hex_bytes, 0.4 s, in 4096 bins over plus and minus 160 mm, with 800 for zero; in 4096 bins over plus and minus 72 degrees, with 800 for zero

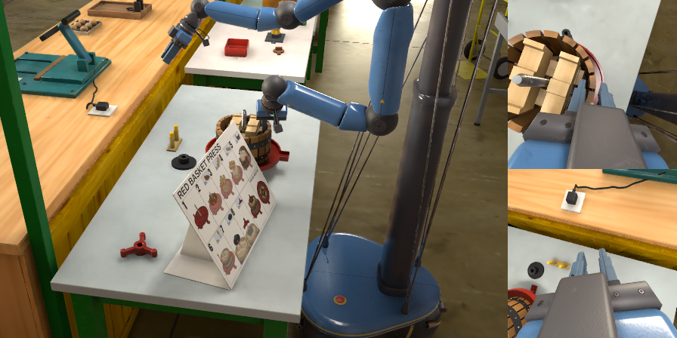R -302 735 1949, -58 80 -17, -28 0 96, 26. L 76 837 1628, -2 84 55, 100 0 2, 26. Base. Camera 1761, 2 53 85, 100 -3 0

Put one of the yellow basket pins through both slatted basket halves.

58E6EF794800800800B8988578858B8228077D1B8D800800800
